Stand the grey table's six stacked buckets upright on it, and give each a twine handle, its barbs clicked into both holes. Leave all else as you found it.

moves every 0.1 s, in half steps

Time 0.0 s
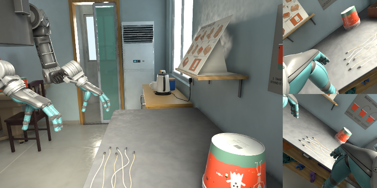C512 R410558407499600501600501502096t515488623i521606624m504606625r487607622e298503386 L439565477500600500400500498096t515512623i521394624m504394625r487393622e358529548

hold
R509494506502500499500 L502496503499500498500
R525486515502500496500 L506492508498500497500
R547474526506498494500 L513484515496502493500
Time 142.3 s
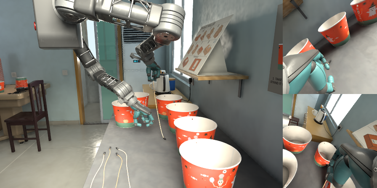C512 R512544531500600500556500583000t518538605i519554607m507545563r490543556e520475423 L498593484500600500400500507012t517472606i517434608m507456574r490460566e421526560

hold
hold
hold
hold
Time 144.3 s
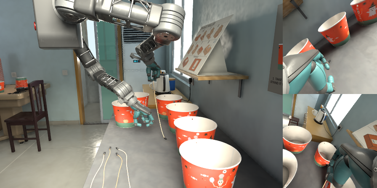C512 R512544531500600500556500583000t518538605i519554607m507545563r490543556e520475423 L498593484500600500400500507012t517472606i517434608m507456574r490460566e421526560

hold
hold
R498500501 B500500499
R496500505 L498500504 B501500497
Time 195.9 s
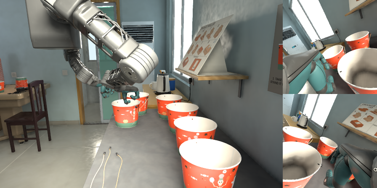C512 R481568515514594530578471555011t517528606i517566608m506543574r490540566e495507409 L445567555529595515445529422011t517471606i517434608m507457574r490460566e371498601

R472518437495504503500 L541498465501524509500
R465530413490508507500e482504445 L559500458500536514500e533516502
R462540398487510506500e480502441 L566502455500546517500
R468542399487510506500e477500441 L568500461500548517500
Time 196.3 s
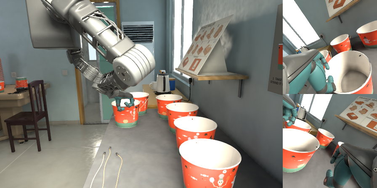C512 R473575496512597522583478552011t517528606i518566608m506543574r490541566e491508397 L457567546522597508422522441011t517471606i517434608m507457574r490460566e377501601

R468546399485512510500e475498442 L563496465500550517500
R468546396485514510500e474496443 L559494462500550517500
R467546397485514510500e472494444 L556492465500550517500
R464544397485512510500e473490446 L555490463498548518500
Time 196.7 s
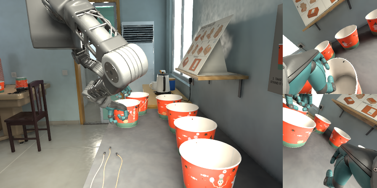C512 R466585473506599511589490545011t517528606i518566608m506543574r490541566e485507384 L469566538510599502404510474011t517471606i517434608m507457574r490460566e386502603

R464544397487512509500e472488449 L557488464500546517500
R467544397486510507500e471488450 L559488462500542514500
R473546400487508506500e473484453 L551490468500530510500
R479548408492508506500e476484458 L538494477499516506500
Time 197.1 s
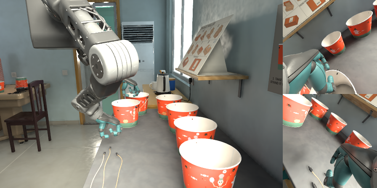C512 R459595450501600501592499539011t517528606i518566608m506543574r490541566e479504373 L481564530501600501400501501011t517471606i517434608m507457574r490460566e398504603

R488544433e474490465 L520496487499508503500
R497534456e474494472
R501518480e484496484
Re494500494
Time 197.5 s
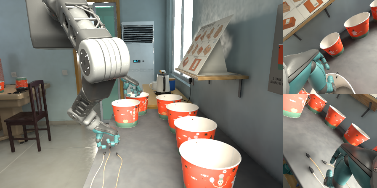C512 R458600442500600501593500538011t517528606i518566608m506543574r490541566e474502367 L482564529500600500400500503011t517471606i517434608m507457574r490460566e401505602

hold
hold
R508512512498500501500t500504500i500496500
R517528525t501505498i501495498m500500499r500500499
R527542530t500503500i500497500m500501500r500499500
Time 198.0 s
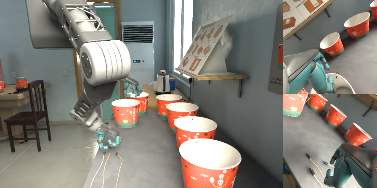C512 R459602444500600500593500538009t517530606i518564608m506543574r490541566e475504370 L482564529500600500400500503011t517471606i517434608m507457574r490460566e401505602

R532548522t501505498i501495498m500500499r500500499
R528540510500498500500t500500501i500500501m500500501r500500501
R520526501t501503499i501496499m500500499r500500499
R514516495t500498501i500502501m500500501r500500501e507502510
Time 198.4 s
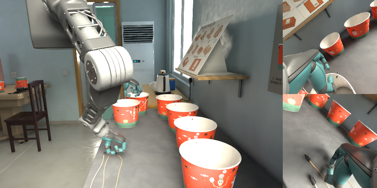C512 R465612447500600500592500539003t518534605i518560607m506543574r490540566e476507374 L482564529500600501400500503011t517471606i517434608m507457574r490460566e401505602

R508510497t500498501
Ri499502501
Ri499502502
R500502500i499502502
Rt499499501i499503502
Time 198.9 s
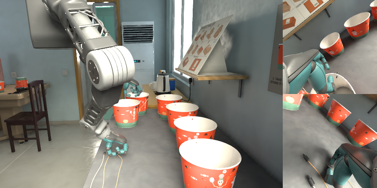C512 R466613447500600500592500539004t518533606i518560607m506543574r490540566e477507375 L482564529500600500400500503011t517471606i517434608m507457574r490460566e401505602

Rt500504501i500497502
hold
Ri500496501
Rt500503500i501495500
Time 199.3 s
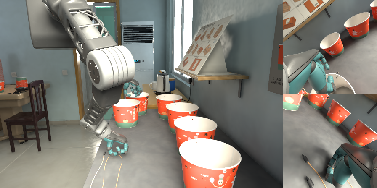C512 R467613447500600500592500539000t518536607i518557608m506543574r490540566e477507375 L482564529500600500400500503011t517471606i517434608m507457574r490460566e401505602

Rt500501498i501497498
Rt501509494i502490494m500500497r500500497
Rt502516489i503484489
Rt502518488i503483489m500500497r500500497
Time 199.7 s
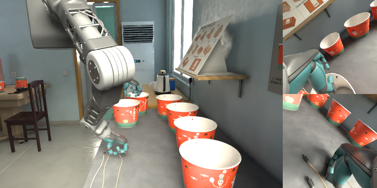C512 R467613447500600500592500539000t518538604i519555607m506543572r490540564e477507375 L482564529500600500400500503011t517471606i517434608m507457574r490460566e401505602

Rt502518489i504482488m500500497r500500497
Rt502518490m500500497r500500497
Rm500500497r500500497
Rm500500497r500501497
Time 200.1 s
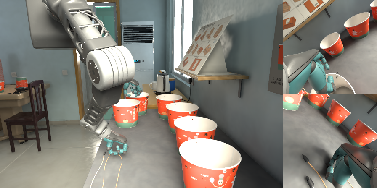C512 R467613447500600500592500539000t518538605i519555607m507544568r490540560e477507375 L482564529500600500400500503011t517471606i517434608m507457574r490460566e401505602

R496502498
R496500498m500500497r500501497
R496498498
R497490499m500500497r500501498
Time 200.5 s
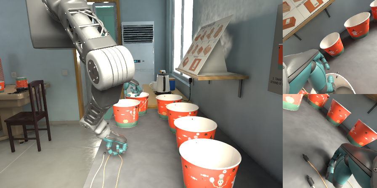C512 R466612447500600500592500539000t518538605i519555607m507544565r490542557e477507375 L482564529500600500400500503011t517471606i517434608m507457574r490460566e401505602

R501482502
R506474501
R508466504500498500500i504482487m500501499r500501500
R514446507499496498500
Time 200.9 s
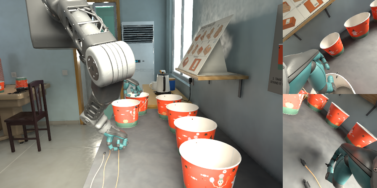C512 R467606448500600500592500540000t518538605i519555607m507544563r490543556e477505372 L482564529500600500400500503011t517471606i517434608m507457574r490460566e401505602

R523426513499492498500e520460479
R535416520500488500500e527450479
R548412528500482500500e527444479
R561410536498478501500e528440481
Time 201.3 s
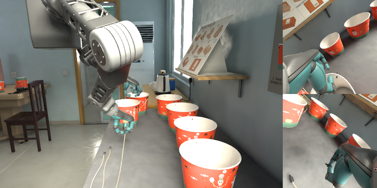C512 R476587453500600499587500549000t518538605i519555607m507545563r490543556e482494367 L482563529500600500400500503011t517471606i517434608m507457574r490460566e401505602

R569410541500474500500e530438487
R572410543500472500500
R571410544500472500500
R565414550501474502500
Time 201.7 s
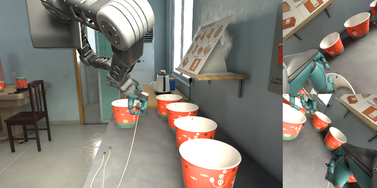C512 R492568462500600499575501566000t518538605i519555607m507545563r490543556e488481365 L482564529500600500400500503011t517471606i517434608m507457574r490460566e401505602

R555422557501474502500e538452520
R544432569500474500500e549460540
R534440579500476500500e552468552 L501502497
R527444586500476500500e551472562 L500508483
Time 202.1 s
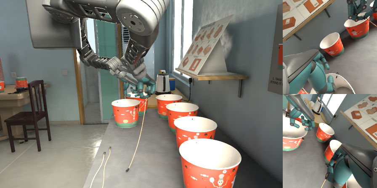C512 R501554478500600499561501579000t518538605i519555607m507545563r490543556e498472373 L482564529500600501400500503011t517471606i517434608m507457574r490460566e401506602

R523448588500478500500e550474570 L502518460500504500500
R522454586500480500500t502517490i504481486e545474573 L503532430500510500500
R522462582500484500500e538476571 L506544409500514500500
R521472578501488502500e531482571 L509552395500516500500
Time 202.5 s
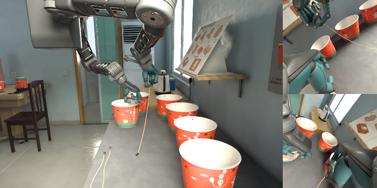C512 R506545496500600499550501587000t518538605i519555607m507545563r490543556e508467388 L483572512500600501401500511011t517471606i517434608m507457574r490460566e406515593

R520480576503490501500e525486570 L509556392500516500500
R520484576502492499500e521490570 L509554392498516501500
R519488574500494500500 L508554393498518501500
R517494568500496500500 L511556398499516498500
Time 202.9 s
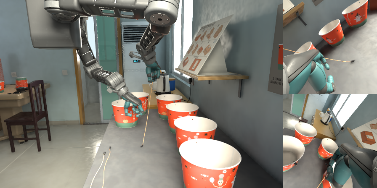C512 R510542513500600499545501589000t518538605i519555608m507545563r490543556e513464404 L485584489499600501403499523011t517471606i517434608m507457574r490460566e414525576

R516502559502496499500 L513556409499512498500
R512514550 L513546433
R511520541 L513534462e520510465
R507518529 L507518486500502500500e514504485
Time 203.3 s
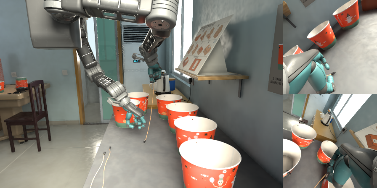C512 R513545523500600499543501590000t518538605i519555608m507545563r490543556e514466415 L488593476500600501404500527011t517471606i517434608m507457574r490460566e419530562

R505512518 L505504497
R503506508
hold
hold
hold
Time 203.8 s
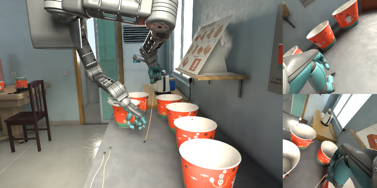C512 R513546524500600500543500590000t518538605i519555608m507545563r490543556e514468417 L488593476500600500404500528011t517471606i517434608m507457574r490460566e420530562

hold
hold
hold
hold
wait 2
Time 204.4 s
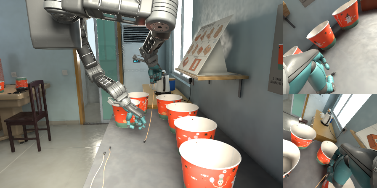C512 R513546524500600500543500590000t518538605i519555608m507545563r490543556e514468417 L488593476500600500404500528011t517471606i517434608m507457574r490460566e420530562

L503508508500502500500
Rt502517491i504481485 L510518518500506500500
L518528526500508500500
L522534529498510501500
